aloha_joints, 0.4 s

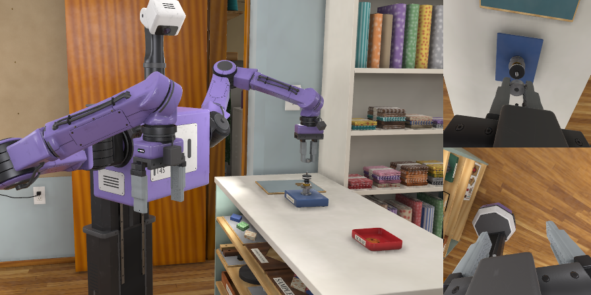R joints 92 77 115 113 39 151 156, 415 -355 232, 0 0 -100, 0 -100 0, 94. L joints 36 139 130 117 -31 -86 148, 277 549 166, 0 0 -100, 71 71 0, 24. Torso joints 718. Base. Camera 1087 -1041 506, -59 79 -17, 80 61 1
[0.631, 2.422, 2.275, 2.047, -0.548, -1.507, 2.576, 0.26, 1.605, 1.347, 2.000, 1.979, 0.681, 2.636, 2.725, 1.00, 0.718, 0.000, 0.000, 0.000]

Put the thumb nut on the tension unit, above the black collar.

[0.630, 2.386, 2.211, 2.077, -0.641, -1.417, 2.568, 0.17, 1.604, 1.348, 2.000, 1.979, 0.682, 2.635, 2.725, 1.00, 0.718, 0.000, 0.000, 0.000]
